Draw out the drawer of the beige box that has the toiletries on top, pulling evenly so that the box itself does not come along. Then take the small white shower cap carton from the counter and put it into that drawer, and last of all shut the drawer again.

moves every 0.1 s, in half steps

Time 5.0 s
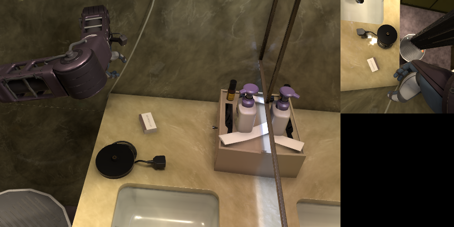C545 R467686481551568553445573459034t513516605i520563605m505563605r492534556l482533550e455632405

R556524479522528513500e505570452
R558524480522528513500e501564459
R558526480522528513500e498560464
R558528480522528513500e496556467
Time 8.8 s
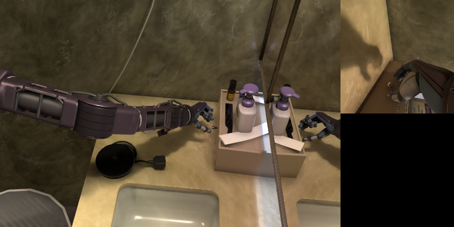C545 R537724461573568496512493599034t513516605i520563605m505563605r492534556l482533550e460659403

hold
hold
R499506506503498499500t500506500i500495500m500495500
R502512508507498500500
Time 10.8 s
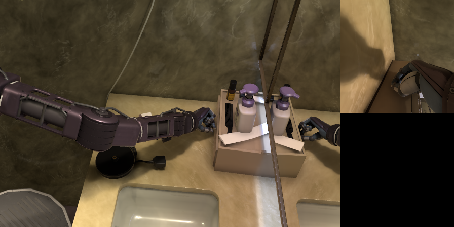C545 R539730463573568500511488599000t515536603i518541602m506547603r492533552l482533547e459669403

R444490509t499519491r500500498
R440490507t498517492m499490496r500500498l500501498
R438492508t499517492i500496499m499492497r500500498l500500498
R439494506t499516493m499493497r500501498l500500498
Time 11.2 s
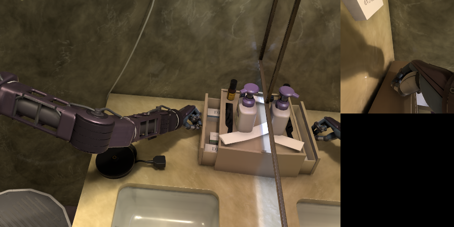C545 R527729465573568500511487599000t516536603i518541603m506546604r492533550l482534545e457665398

R441494505t499514494i500496499m499494497r500501498l500501498
R443494506t498510496i499498499m499496498l500501499
R443494506t498509496i499498499r500501499
R453494505t497503499i499500500m500498500
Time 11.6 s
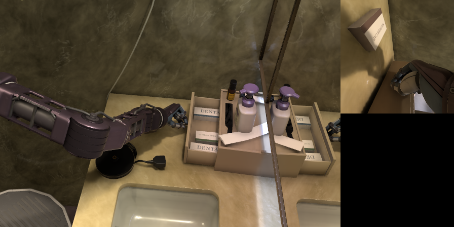C545 R515729466573568500511487599000t516536603i519544604m505547604r492534548l482535543e455664393

R466494503i500499500r500501499
R478496501t496501500m500499500r500501501l500500501
R490496501
Rt497503499l500500502
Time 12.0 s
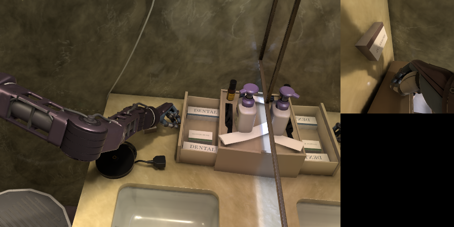C545 R511729466573568500511487599001t516533604i519545605m505549606r492536548l482535544e455664392

Rt497503499i500499500r500500501
Rt498503499m500499499
Rt499501500i500499500l500500499
Rt500499500i500501500m500501500r500500499
Rt500497500i500503500m500503500
R495496501502502501500t499495500i500506500m500506500
R491494504502506504500t497483500i500519500m500515500r500500502l501499502
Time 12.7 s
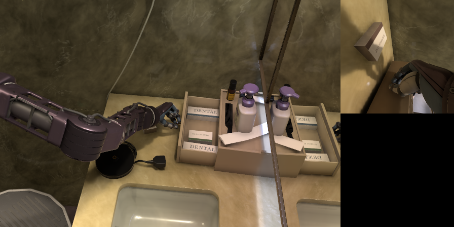C545 R511729466573568500512487598008t517529605i520548605m505552605r492535548l482535544e454664392

R486490508501510505500t496468498i500529499m500521500l501498503
R477486519502516508500t497473499i500526500m500522500r500499505l500499502
R470480531504524514500t498484499l500498502
R468480539504528516500t499496500r500499504l500500501e519488534
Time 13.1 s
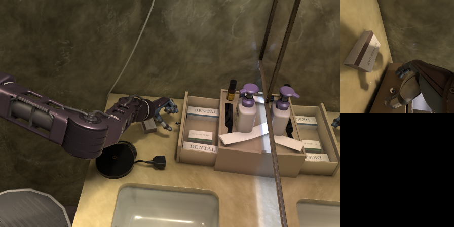C545 R507726470568573494524486596062t513501604i520577606m505575606r492534553l482533546e456663394

R467480541506530517500i500501500l500500501e522486545
R470484540507532516500l501500501
R471488534504532516500l500500501
R473488531504532516500l500500501
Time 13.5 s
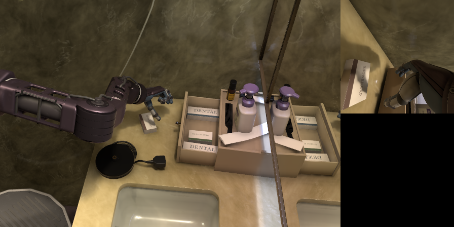C545 R500723477555581483548486587064t513501604i520578606m505577605r492534555l482532548e460661404

R473492526506530517500r500500501l500500501
R474496522506530517500l500500501
R475498515506532517500l500500502
R478500510506532517500
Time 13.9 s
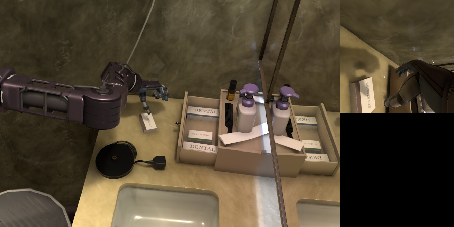C545 R494722482539589475568490573064t513501604i520578606m505577605r492534556l482532549e462660412

R481502505504532516500
R484504500505530515500
R484506495507530516500
R485508494506532517500e504496514
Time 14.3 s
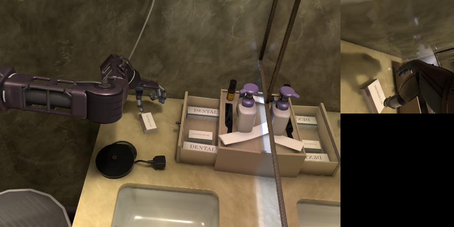C545 R490724482522594472583497555064t513501604i520578606m505577605r492534556l482532550e463660416

R486510492506532517500
R491512492505530515500
R493512492505526515500
R497508494505520512500
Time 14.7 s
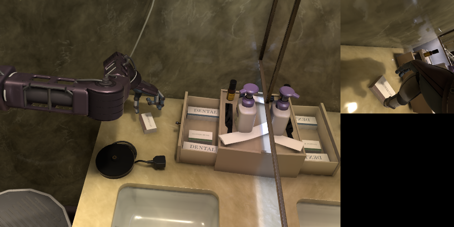C545 R488726480504596474593506535064t513501604i520578606m505577605r492534556l482532550e463660418

R498506496502514508500
R498502499501508503500
hold
R497498501500500500500
hold
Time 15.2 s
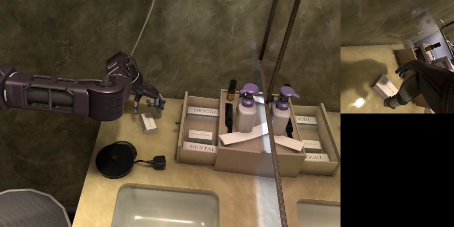C545 R488727479499597475595509529064t513501604i520578606m505577605r492534556l482532550e463660419

R498502499t500505500i500496500m500495500
R499512495e501498503
R499524490t500505500i500496500m500495500e501496503
R499532490t500505500i500496500m500495500
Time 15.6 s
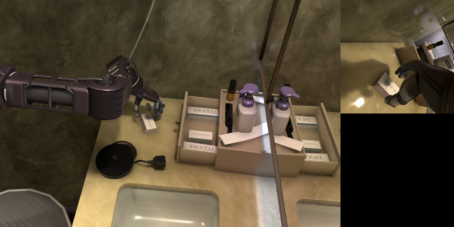C545 R488731478499597474595509529055t513506604i520573606m505572606r492534556l482532550e464660419

R498534492t500505500i500496500m500495500
R498532492i500496500m500495500
R499528495t500504500i500496500m500495500
R499516497t500504500i500495500m500495500
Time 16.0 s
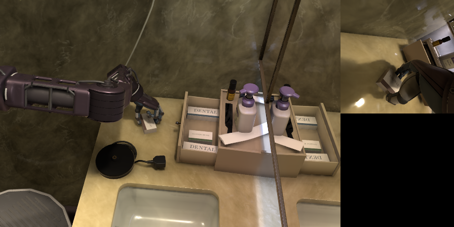C545 R488738477499597474595509529044t513511605i520568606m505566606r492534556l482532550e463663419

Rt500504500i500495500m500494500
Rt500499500i500495500m500497500
R497498501i500494500m500500499
Ri500494500
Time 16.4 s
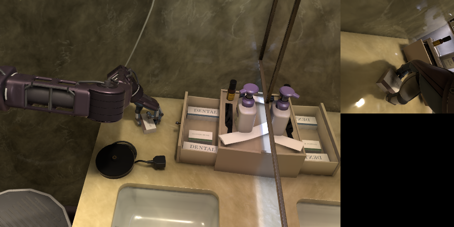C545 R488738477499597475595509529042t513509605i520563606m505564605r492534556l482532550e463663419

Rt500504500i500499500m500497500
R497496501500498500500t501510499i500499499m500495499r500500498l501501498
R501488498500494500500t501513499i499498499m500494499
R505476499500488500500t501511499i499496499r500500497
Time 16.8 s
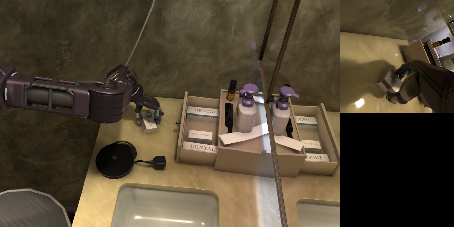C545 R488736476500597474594509532039t513512604i520563605m505563605r492534554l483533549e463663419

R515456502500480500500i499495499m500494499l500500498
R523440509498474499500r500500498l500500498
R531428514499470497500r500500498
R540420519501468498500e496470484
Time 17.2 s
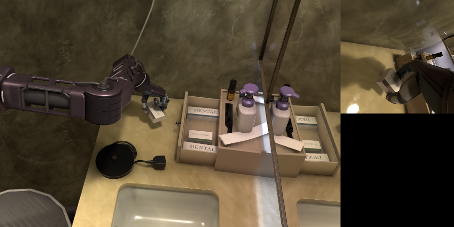C545 R494723479505597475586508550039t513511605i519563605m505562605r492534552l482533547e463659414

R546420520500468500500t500510499r499500498l500500498e497466494
R551426520498466499500e498472499
R554436515499466497500r500500498
R554450506501466498500i500496500r500501498l500501498
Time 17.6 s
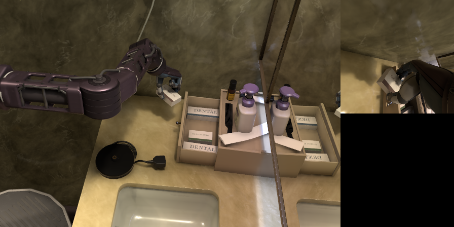C545 R506709482512596477572508569039t513511605i519563605m505562605r492534550l482533545e462653413

R553466496498466499500
R553480489498466499500
R552494482499466497500r500501499l500501499
R547506474499466497500
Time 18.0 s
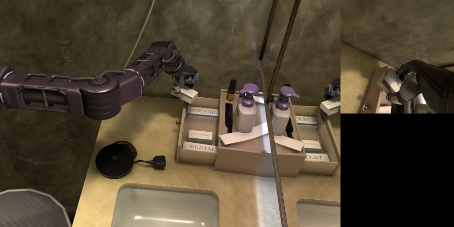C545 R518706480518596480552508585039t513511605i520563606m505562606r492535548l482535543e462653413

R544516468499466497500
R540524468501466498500
R534526473501468498500
R527522481499472497500
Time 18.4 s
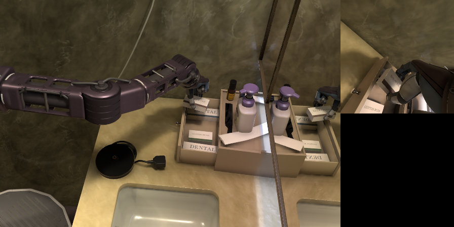C545 R527711473522596485531508595039t513511605i520563606m505562606r492535548l482535543e463657413

R518514489498478499500
R508508493498486499500
hold
R498500499
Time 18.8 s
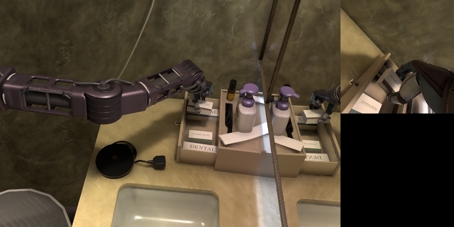C545 R529713472524596486523508597039t513511605i520563606m505562605r492535548l482535543e463659416

R497498501
hold
R497500501500498500500
R497512501499496497500
R496528502499494495500
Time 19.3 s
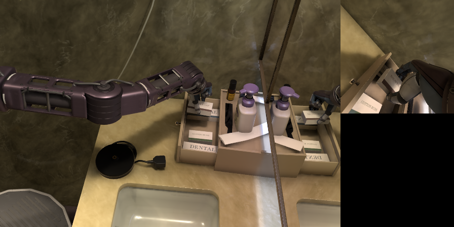C545 R529715472526596486521508597039t513511605i520563606m505562606r492535548l482535543e463659416

R496542502499494495500
R497550501500494496500
R498554499500494496500
R498552499
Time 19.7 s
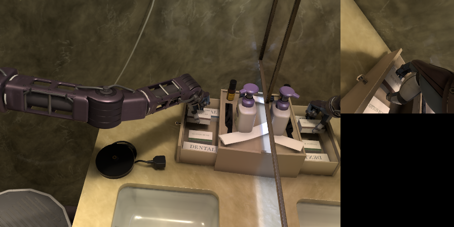C545 R529726473529595487517508598039t513511605i520563606m505562606r492535548l482535543e463664417

R497546501
R497540501e501516514
R497530501
R498518499
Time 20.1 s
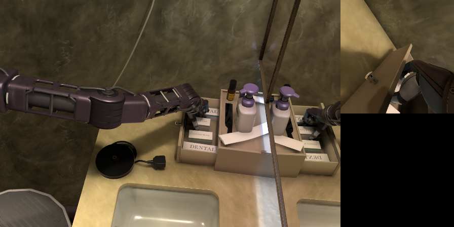C545 R530733473529595488517507598038t513511605i520563606m505562605r492535548l482535543e463668420

hold
R498510499
hold
hold
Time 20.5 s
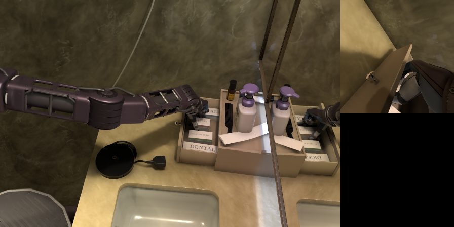C545 R530733473530595489517506598038t513511605i520563606m505562605r492535548l482535543e463669420

R497504498
R497500498
R498500496
R496502495
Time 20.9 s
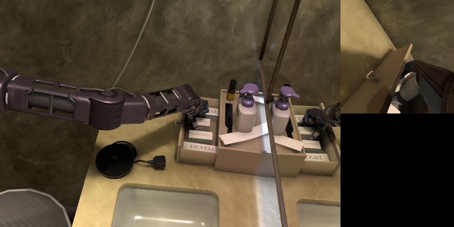C545 R530733472530595488517507598039t513511605i520563606m505562605r492535548l482535543e463668419

R496506495
R498510496t499510499m500494498r500501499
R498510496
hold
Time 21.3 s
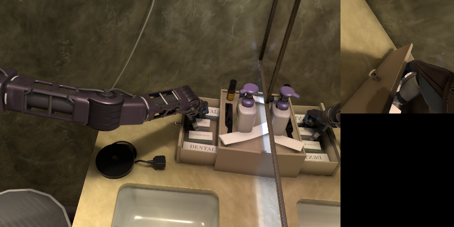C545 R529733472530595489517506598038t512511605i520562606m505562605r492536547l482535543e463669419

hold
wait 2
R497506501t500505500i500498500m500498500
R497498501t500501500i500501500m500501500
R497482501t500498500i500502500m500502500
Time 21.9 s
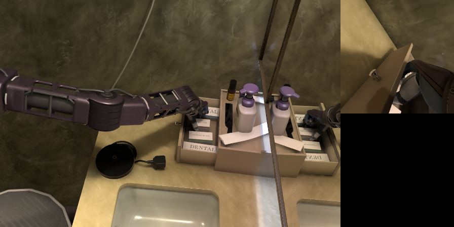C545 R529733472530595489517507598040t512510605i520563606m505562605r492536547l482535543e463668418

R496460500t500496500i500504500m500504500
R490432501498500499500t500496500i500504500m500504500
R487420502i500504500m500504500
R487430502t500501500i500504500m500503500r500500503l500500502
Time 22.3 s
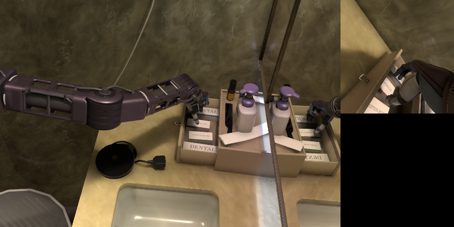C545 R528721472530595487517508598048t512506605i520567606m505567605r492536547l482535543e463662414

R488450500m500502500r500498505l500498504
R493472500t501502500r500499503l500499503
R496490500m500501500r500498505l501498504
Rl501499503
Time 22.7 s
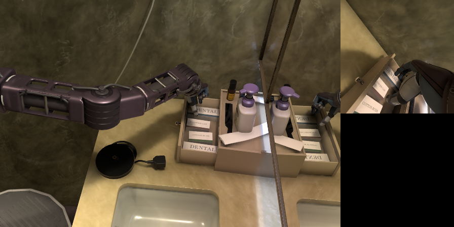C545 R527715472530595487517508598049t512508605i520570606m505569605r492535551l482534547e462660412

Rt500501500r500499504l501499503
hold
Rl500500501
R487496502499498497500
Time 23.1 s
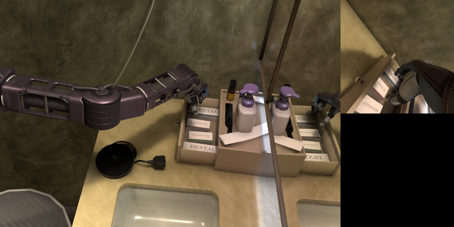C545 R527715472530595487517508598048t513509605i520570606m505569605r492534555l482533550e462660412

R470492504495498493500
R451488504490496485500
R432488505488494477500e485484454
R426500501486492473500e483488453
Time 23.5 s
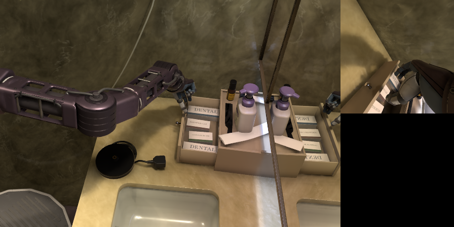C545 R516713472543589482515513598048t513509605i520570606m505569605r492534555l482533550e460658405

R430518494484492472500
R443540487483492469500
R461556484485490470500
R484556484486490473500
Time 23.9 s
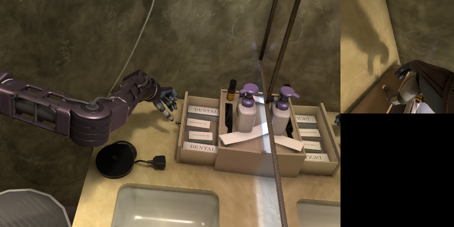C545 R507721469562575476512521597048t513509605i520570606m505569605r492534555l482533550e458659398

R509544484486492473500
R528528488489494480500
R539512493
R547500495
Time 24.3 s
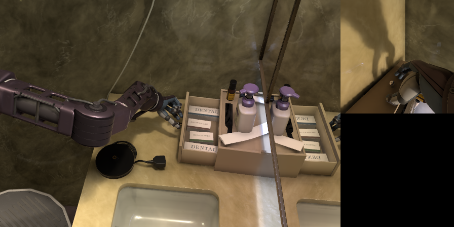C545 R514726467571566474511526596048t513509605i520570606m505569605r492534555l482533550e459662400

R552498493
R560498493
R562498492
R564498493
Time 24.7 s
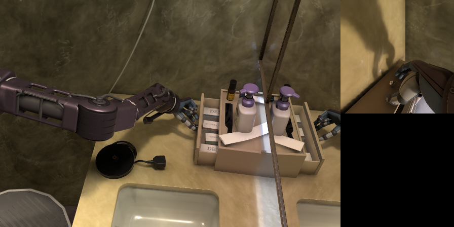C545 R527726465570566474511526596048t513509605i520570606m505569605r492534555l482533550e460662404

R562498492e513492538
R558498492
R552498493
R541498496
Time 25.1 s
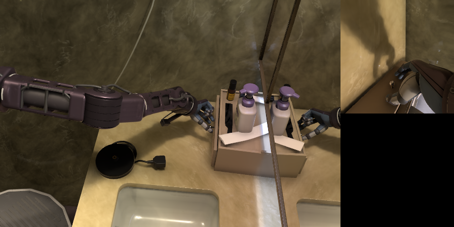C545 R539727464570566474511526596048t513509605i520570606m505569605r492534555l482533550e462661412

R530498496
R515498497
hold
R504500498
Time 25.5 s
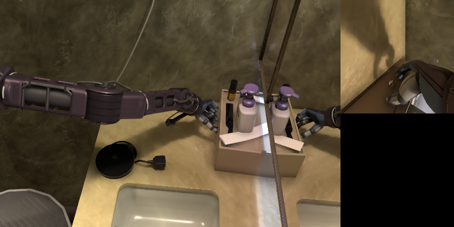C545 R542726464571566474511526596048t513509605i520570606m507569604r492534555l482533550e463661416

Rm498501502
hold
hold
R499500497t500498500i500502500m498503501
R487496499t500489500i500511500m497514501
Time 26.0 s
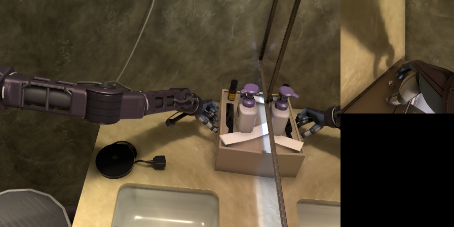C545 R542726464571566474511526596049t513509605i520570606m506570605r492534555l482533550e463661416

R468488500m497516500
R444472500m499511499
R429456496m501501499
R426446492
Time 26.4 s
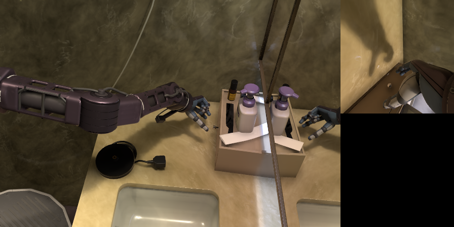C545 R532721463571566474511526596071t512498605i520580606m504584605r492534555l482533550e461659406

R433446489m501497500
R449456491
R465470493
R481484496
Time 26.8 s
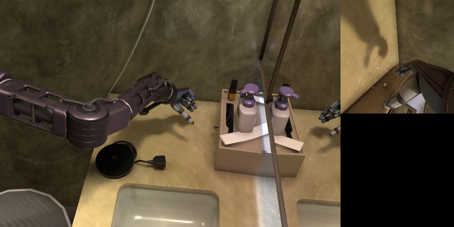C545 R522712461571566474511526596070t512498605i520581606m505581605r492534555l482533550e457658395

hold
hold
hold
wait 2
R499500502
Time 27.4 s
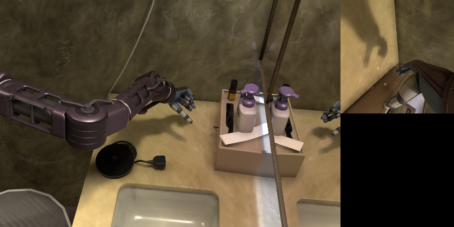C545 R521711461571566474511526596070t512498605i520581606m505581605r492534555l482533550e456658395

hold
hold
hold
hold
